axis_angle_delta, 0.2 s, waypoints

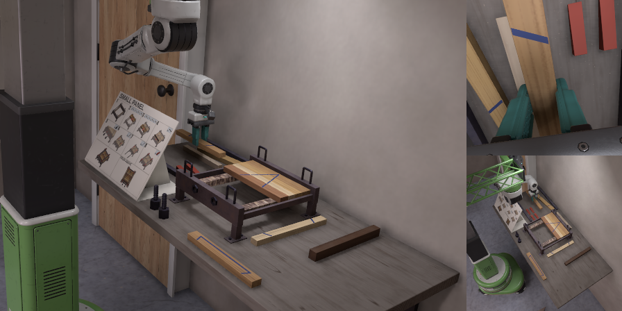R 656 277 97, 0 0 -100, -100 1 0, 30. Base. Camera -605 -1427 842, 60 72 -35, 78 -62 8

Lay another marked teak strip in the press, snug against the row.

position: -0.3 -1.2 1.4; rotation: 0.04 0.07 -1.00 3.3; gripper: 0.0
base: 0.0 0.0 0.0
